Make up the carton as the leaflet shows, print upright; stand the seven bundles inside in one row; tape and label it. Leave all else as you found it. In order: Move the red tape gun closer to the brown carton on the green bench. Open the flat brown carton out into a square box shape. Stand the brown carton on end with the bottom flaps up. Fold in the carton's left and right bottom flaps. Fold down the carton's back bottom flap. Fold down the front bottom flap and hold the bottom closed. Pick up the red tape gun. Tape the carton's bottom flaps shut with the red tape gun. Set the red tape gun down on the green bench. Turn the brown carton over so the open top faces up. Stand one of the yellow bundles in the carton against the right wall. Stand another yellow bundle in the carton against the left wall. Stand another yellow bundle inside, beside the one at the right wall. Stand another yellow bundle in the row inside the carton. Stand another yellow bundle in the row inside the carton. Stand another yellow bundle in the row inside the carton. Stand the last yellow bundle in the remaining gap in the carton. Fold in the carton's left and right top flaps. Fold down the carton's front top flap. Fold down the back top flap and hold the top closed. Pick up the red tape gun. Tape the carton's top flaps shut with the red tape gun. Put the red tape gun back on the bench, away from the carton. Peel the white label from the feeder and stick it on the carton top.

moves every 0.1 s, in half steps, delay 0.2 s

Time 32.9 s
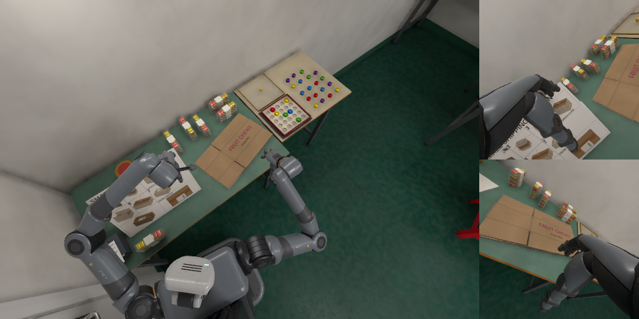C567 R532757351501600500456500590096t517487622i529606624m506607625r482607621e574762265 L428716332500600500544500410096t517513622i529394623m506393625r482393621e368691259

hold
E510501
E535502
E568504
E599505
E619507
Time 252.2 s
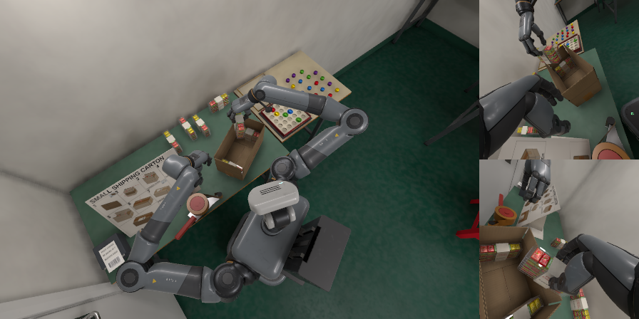C567 R494723395492600501403493476032t517522623i526571625m506571624r486543557e595670357 L453725333496600493455492411043t517483623i526423625m506423624r487460567e413694235

R506498481498490493500 L439486436
L462492461
hold
hold
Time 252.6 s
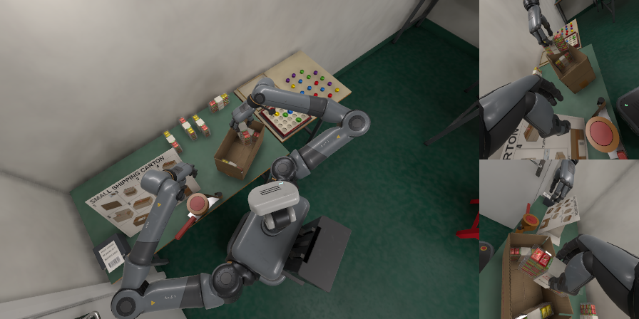C567 R497722386500600501408500461032t517522623i526571625m506571624r486543557e596671356 L440722319496600493455492411043t517483623i526423625m506423624r487460567e414694218

hold
hold
hold
R499496497
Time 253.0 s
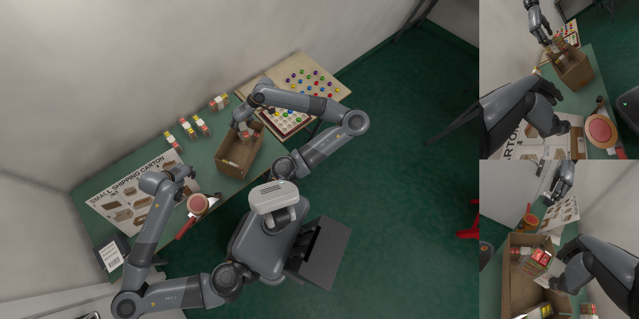C567 R497723387500600500408500461032t517522623i526571625m506571624r486543557e595671356 L439722319496600492455491411043t517483623i526423625m506423624r487460567e414694217

R499496497
hold
hold
hold
R499526504
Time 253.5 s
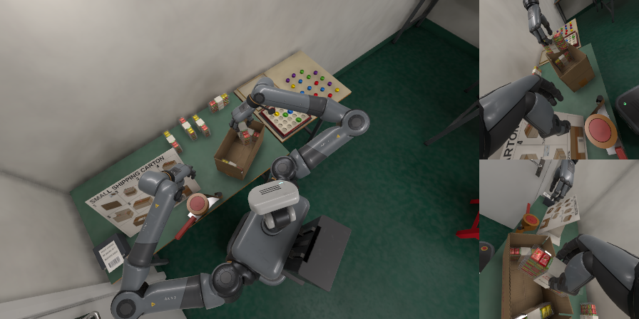C567 R497722386500600500408500461032t517522623i526571625m506571624r486543557e595671357 L439722319496600492455491411043t517483623i526423625m506423624r487460567e414694217

R496554507497498501500
R496572505
R499576504
R502580501
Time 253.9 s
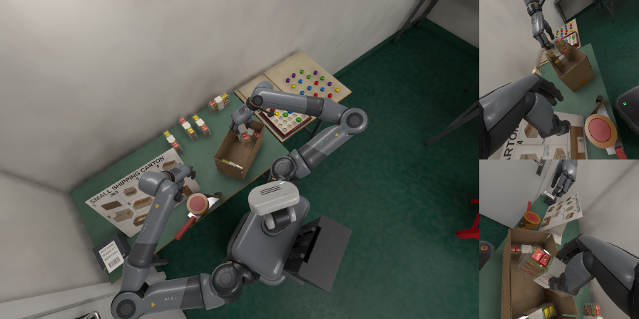C567 R496730387500600499408499460032t517522623i526571625m506571624r486543557e594671358 L439722319496600492455491411043t517483623i526423625m506423624r487460567e414694217

R503574499500498500500
R504544501501478498500
R502514507503456499500
R501502509502444501500
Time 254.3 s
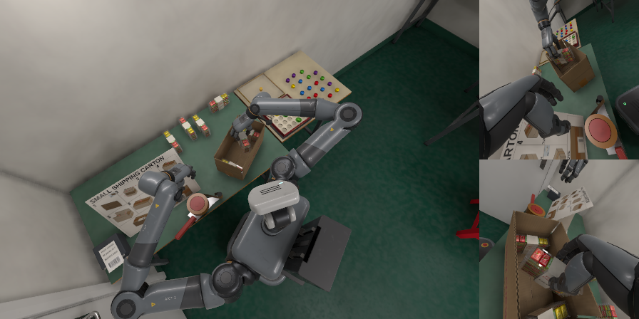C567 R497747387500600498409500458032t517522623i526571625m506571624r486543557e591670362 L439722319496600492455491411043t517483623i526423625m506423624r487460567e414694217

R504500508500442500500
R504498508500444500500
R504502508500448500500
R503518505501458498500
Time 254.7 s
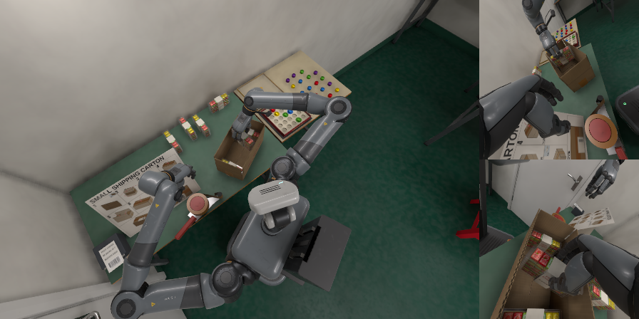C567 R497748390500600499434500425032t517522623i526571625m506571624r486543557e586674371 L439722319496600492455491411043t517483623i526423625m506423624r487460567e414694217

R503536505501470498500
R501552503500486500500t501517496
R501562503500496500500
R508554509503500497500
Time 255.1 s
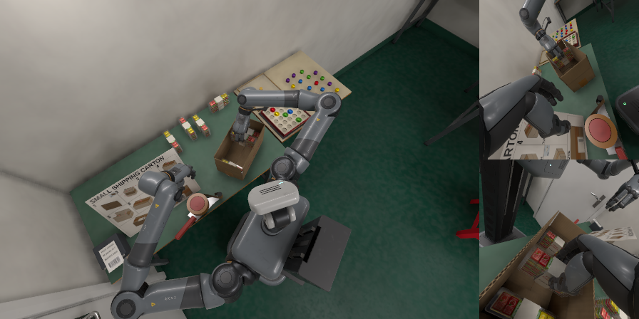C567 R498754391501600500458500409032t517522623i526571625m506571624r486543557e579677378 L439722319496600492455491411043t517483623i526423625m506423624r487460567e414694217

R512536521508500496500
R514518528509500497500
R514504528512500495500
R509498518512500495500
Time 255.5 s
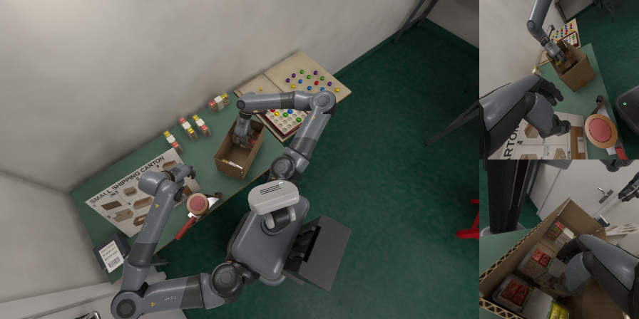C567 R500764394503600502458503409032t517522623i526571625m506571624r486543557e576678381 L439722319496600492455491411043t517483623i526423625m506423624r487460567e414694217

R503498505509500497500
R491500482508500496500
R484502465508500496500
R488514471507500498500
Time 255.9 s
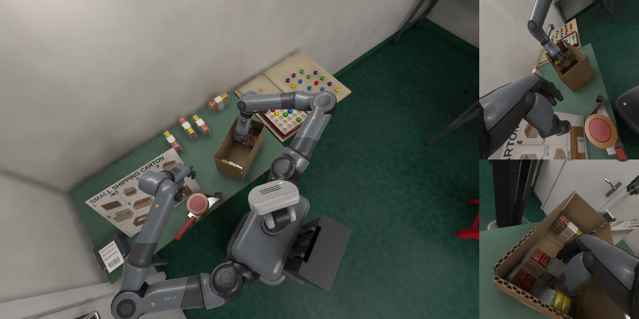C567 R501765397506599510458511410032t517522623i526571625m506571624r486543557e576678381 L439722319496600492455491411043t517483623i526423625m506423624r487460567e414694217

R496522486
R499524496
R500520500
R500512500
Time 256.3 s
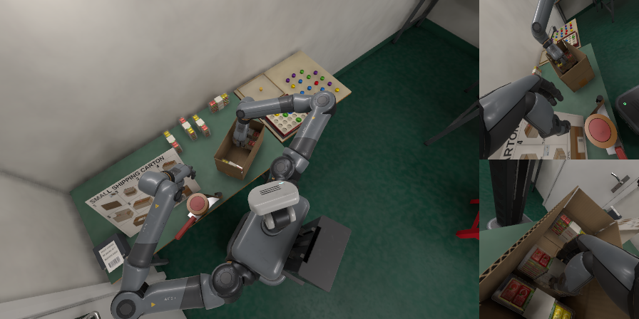C567 R499768393507599514459516410032t517522623i526571625m506571624r486543557e576678381 L439722319496600492455491411043t517483623i526423625m506423624r487460567e414694217

hold
R501502498501500498500
R502502501
hold
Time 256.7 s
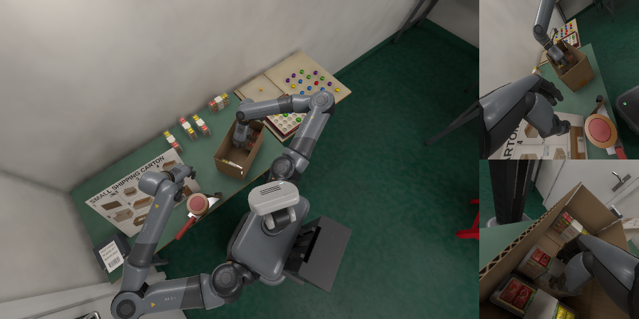C567 R499771393507599514458516410032t516522623i526571625m506571624r486543557e575679382 L439722319496600492455491411043t517483623i526423625m506423624r487460567e414694217

Rt501513497i500492498m500494498
Rt500504499i500497499m500498499
Rt500499500i500501500m500501500
Rt500499500i500502500m500502500
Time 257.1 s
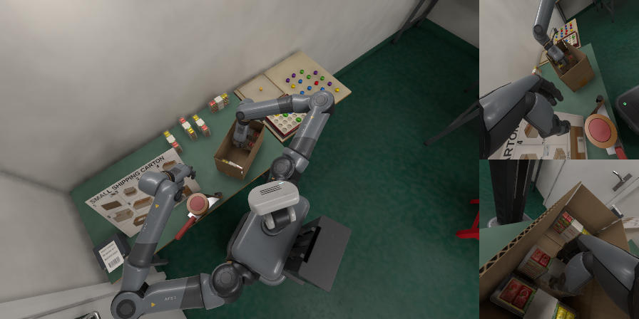C567 R499771393508599514459516410032t516522623i526571625m506571624r486543557e575679382 L439722319496600492455491411043t517483623i526423625m506423624r487460567e414694217

Rt500499500i500502500m500502500
R500502500t500498500i500502500m500502500
Rt500496500i500505500m500504500r500499501
Rr500499505
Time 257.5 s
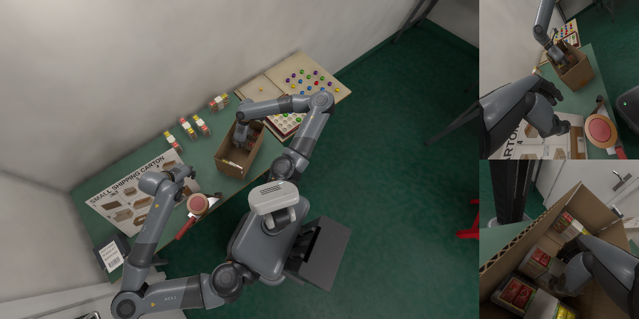C567 R499771393508599514459516410037t516520623i526573625m506573624r486543557e575679382 L439722319496600492455491411043t517483623i526423625m506423624r487460567e414694217

Ri500503500
Rr500499505
Rt501500500r500499505
Rr500499505
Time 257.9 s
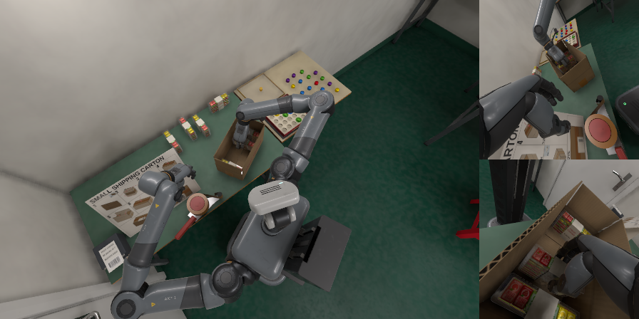C567 R499771393508599514459516410044t516517623i526577625m506577624r487541561e575679382 L439722319496600492455491411043t517483623i526423625m506423624r487460567e414694217

R500498500
R498490499
R499478497
R497462495
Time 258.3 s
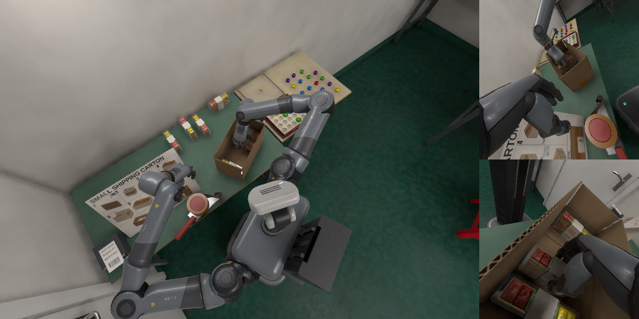C567 R499771393508599514459516410044t517517623i526577625m506577624r487540566e575679382 L439722319496600492455491411043t517483623i526423625m506423624r487460567e414694217

R496446492499500502500
R495426488495500503500
R494410486491500503500
R492404487491500503500
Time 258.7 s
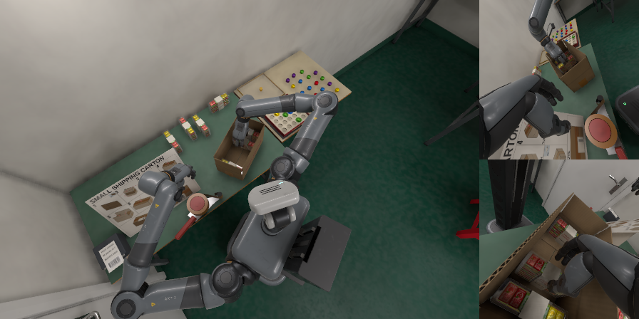C567 R498763392507599514458516410044t517517623i526577625m506577624r487540567e577677380 L439722319496600492455491411043t517483623i526423625m506423624r487460567e414694217

R489408490491500503500
R472424502489502503500
R450446518491506501500
R430480534494510500500
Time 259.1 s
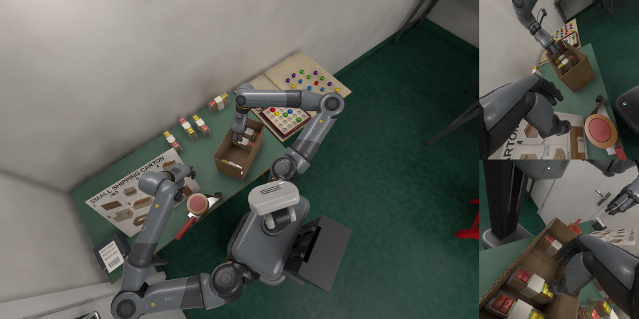C567 R496741389504600507458508410044t517517623i526577625m506577624r487540567e580675376 L439722319496600492455491411043t517483623i526423625m506423624r487460567e414694217

R419506543496512499500
R416520546497514497500
R419522549498516499500
R421524550500522500500e429520530
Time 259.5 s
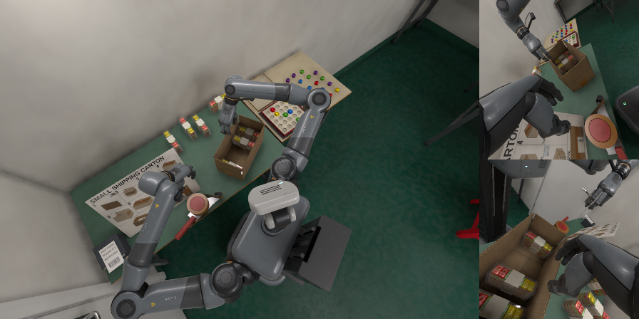C567 R481737396505600502451504413044t517517623i526577625m506577624r487540567e570679385 L439722319496600492455491411043t517483623i526423625m506423624r487460567e414694217

R423526551500526500500
R420526552501526503500
R422530553503526505500
R422530553503524505500
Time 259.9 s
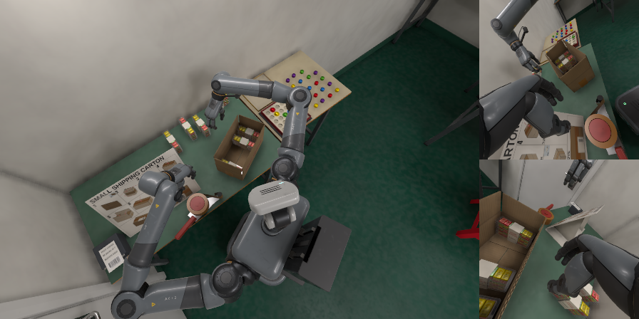C567 R463742406506600499438502422044t517517623i526577625m506577624r487540567e554684392 L439722319496600492455491411043t517483623i526423625m506423624r487460567e414694217

R422530553503522505500
R421532550504520506500e427524504
R424538547504518506500e427522498
R447556533505512504500
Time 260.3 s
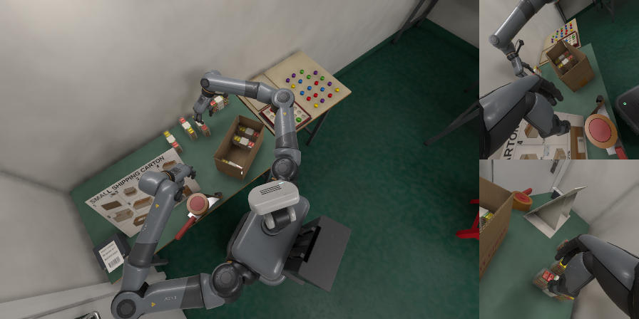C567 R446749418502600498425501434044t517517623i526577625m506577624r487540567e539690395 L439722319496600492455491411043t517483623i526423625m506423624r487460567e414694217

R470572520503506503500
R488552511
R497518503
R500500500
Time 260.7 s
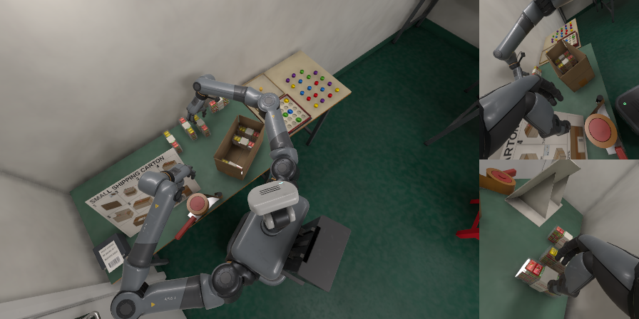C567 R436761424500600499420500439044t517517623i526577625m506577624r487540567e526696394 L439722319496600492455491411043t517483623i526423625m506423624r487460567e414694217

hold
R500502500t500497500i500503500m500503500
R499512502500498500500t500495500i500504500m500505500
R499522504500496500500m500504500
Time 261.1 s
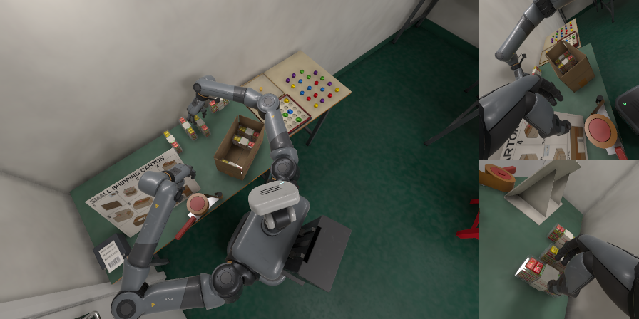C567 R436761424500600500420500439044t517517623i526577625m506577624r487540567e525698394 L439722319496600492455491411043t517483623i526423625m506423624r487460567e414694217

R497528503500496500500
R497532501501496498500
R499534502
R500534500
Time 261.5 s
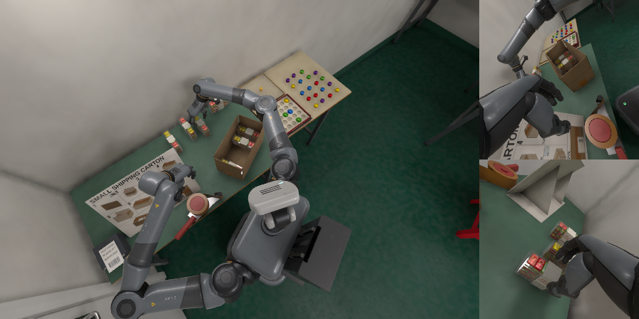C567 R435767425500600500422500437052t517512623i527581625m506581624r487540567e523700394 L439722319496600492455491411043t517483623i526423625m506423624r487460567e414694217

R502522501
hold
hold
hold
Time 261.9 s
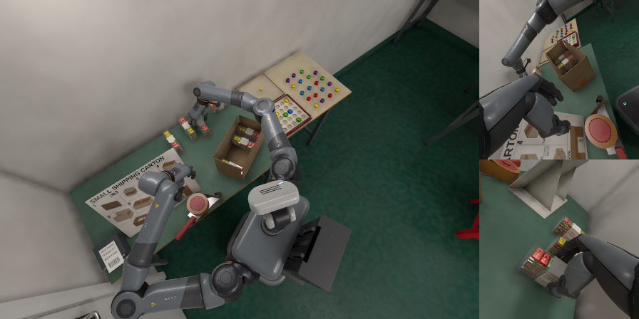C567 R436772425501600500422500437052t517512623i527581625m506581624r487540567e521703393 L439722319496600492455491411043t517483623i526423625m506423624r487460567e414694217

Rt500506500i500495500m500495500
hold
Rt500506500i500495500m500495500
Rt500504500i500495500m500495500
Rt500503500i500495500m500496500
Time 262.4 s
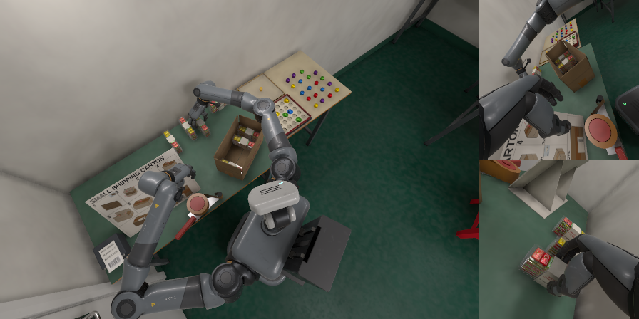C567 R436772425500600500422500437045t517516623i526578625m506578624r487540567e521703393 L439722319496600492455491411043t517483623i526423625m506423624r487460567e414694217

Rt500503500i500495500m500495500
Rt500503500i499495500m500500501
Rt500504500i500499500m500501500
Rt500502500i500498500m500498500
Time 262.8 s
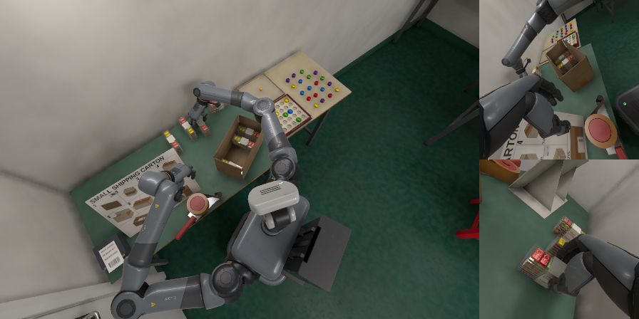C567 R435772425501600500422500437036t517520623i526573625m506573624r487540567e521703393 L439722319496600492455491411043t517483623i526423625m506423624r487460567e414694217

Rt500509498i500494498m500494498r500500498
Rt501515497i499490498m500491498r500500497
Rt501517496i499490497m500492497
Rt502518496i499490498m500491498r500500497
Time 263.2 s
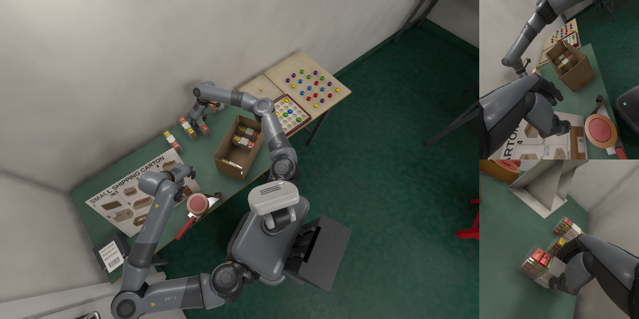C567 R435772425501600500422500437034t517521623i526572625m506572625r487540566e521703393 L439722319496600492455491411043t517483623i526423625m506423624r487460567e414694217

Rr500500497
Ri499490498
Rr500500497
hold
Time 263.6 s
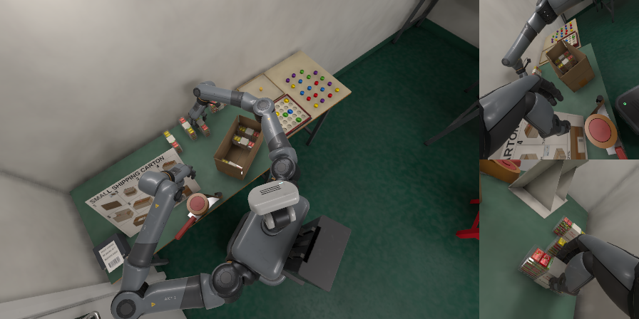C567 R435772425501600500422500437032t517522623i526570625m506571625r487540562e521703393 L439722319496600492455491411043t517483623i526423625m506423624r487460567e414694217

hold
Rr500501497
R501498503
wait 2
Rm500492497r500502499
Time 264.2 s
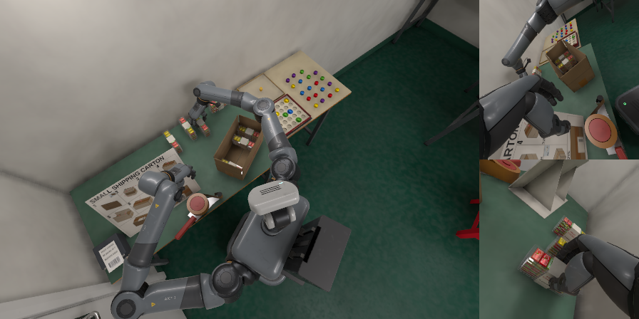C567 R436772425501600500422501437032t517522623i526570625m506571625r487541558e521703393 L439722319496600492455491411043t517483623i526423625m506423624r487460567e414694217

hold
R500492500
R500462500e504478501
R498426499e511462499
R501406498e512460502
R504406495500498500500e513462500
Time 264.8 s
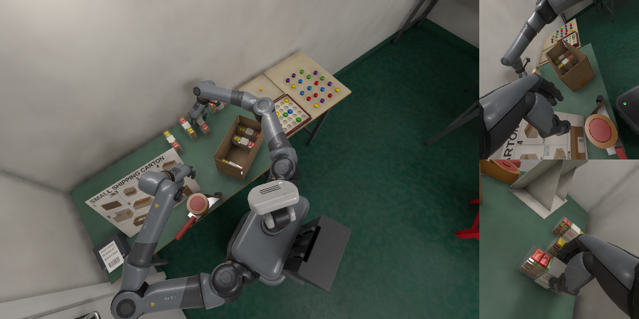C567 R436769425501600500422500437032t517522623i526570625m506571624r486543556e522701394 L439722319496600492455491411043t517483623i526423625m506423624r487460567e414694217

R512408489501492503500
R524418476502486501500
R539426462502476501500
R551434451502468501500
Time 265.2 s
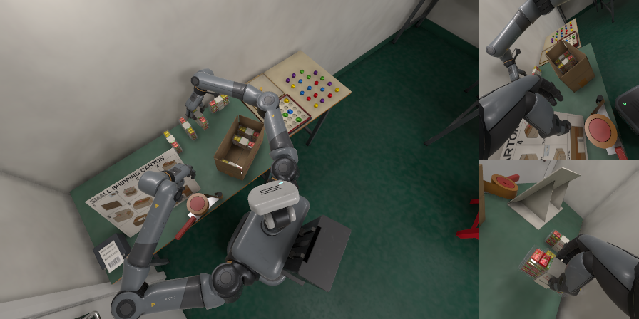C567 R436750424500600501424500435032t517522623i526570625m506570624r486543556e525693394 L439722319496600492455491411043t517483623i526423625m506423624r487460567e414694217

R557438447504464501500
R561440446504462501500
R566444446502460501500
R570452445503458499500e549474491
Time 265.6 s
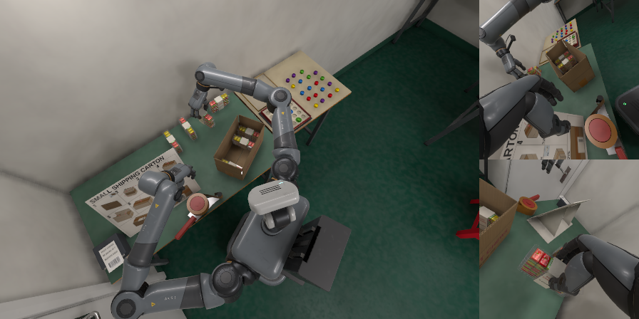C567 R447735415498600504440502420032t517522623i526570625m506570624r486543556e537687394 L439722319496600492455491411043t517483623i526423625m506423624r487460567e414694217

R572460446503456499500
R577466445503454499500
R580476446501452496500
R582486447499450496500
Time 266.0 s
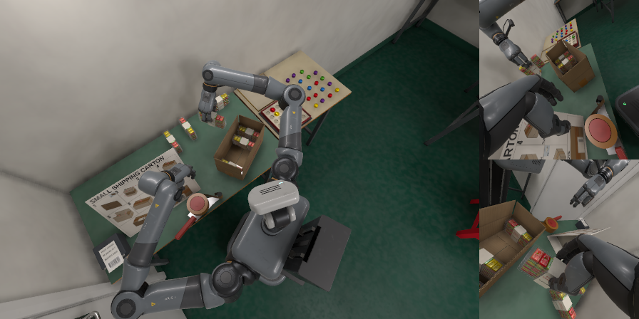C567 R461725403496600506467505406032t517522623i526570625m506570624r486543556e548682392 L439722319496600492455491411043t517483623i526423625m506423624r487460567e414694217

R584494449497450495500
R582502449496452494500
R581504444492454491500
R574502446490460491500
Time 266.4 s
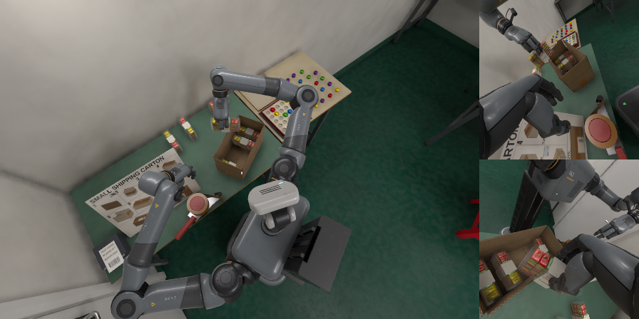C567 R479721392496600506503506400032t517522623i526570625m506570624r486543556e559679389 L439722319496600492455491411043t517483623i526423625m506423624r487460567e414694217

R545500466491476495500
hold
hold
hold
